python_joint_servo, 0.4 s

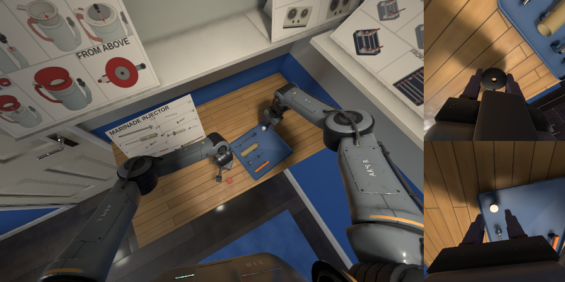R joints 73 30 -115 41 -55 14 -7, 578 -391 71, 0 1 -100, -90 -44 0, 46. L joints 55 -3 -94 66 -67 -30 121, 379 -95 49, 2 -8 -100, -53 -84 5, 53. Torso joints 787. Base. Head -9 69. Camera 215 -8 874, 36 -5 -93, -15 -99 0
right.servo_j([1.268, 0.517, -2.013, 0.719, -0.966, 0.252, -0.114])
right.gripper.move(0.046)
left.servo_j([0.958, -0.054, -1.646, 1.157, -1.175, -0.524, 2.112])
left.gripper.move(0.053)
torso.move(0.787)
base.move(0.000, 0.000, 0.000)
head.move(-0.149, 1.202)

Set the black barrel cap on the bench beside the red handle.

right.servo_j([1.263, 0.510, -2.019, 0.708, -0.960, 0.248, -0.116])
left.servo_j([0.933, -0.157, -1.696, 0.949, -1.165, -0.491, 2.009])
left.gripper.move(0.043)
head.move(-0.148, 1.201)
